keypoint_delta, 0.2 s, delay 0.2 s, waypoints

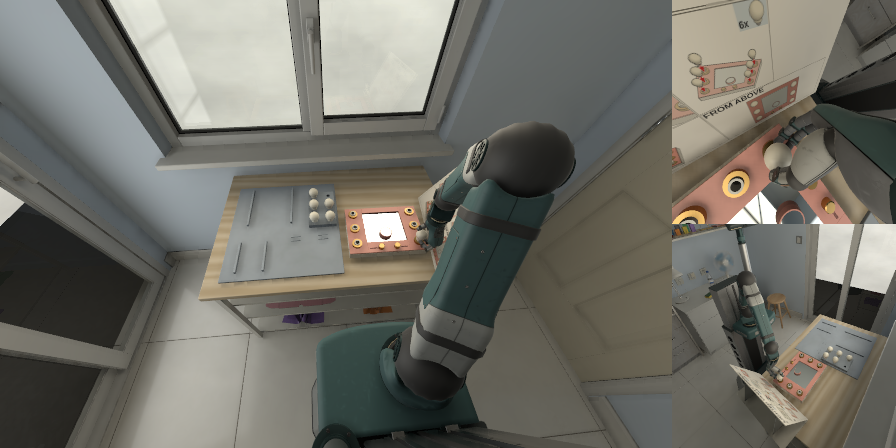R 320 688 488, -16 80 58, 21 60 -77, 30, tips 9 24 124, 25 68 125, 6 70 125. Base. Head -5 52. Camera 1528, 0 79 62, 100 0 0

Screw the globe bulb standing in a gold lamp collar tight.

R500496498499497504501503497t500498500i500502500m500502500 B500500500
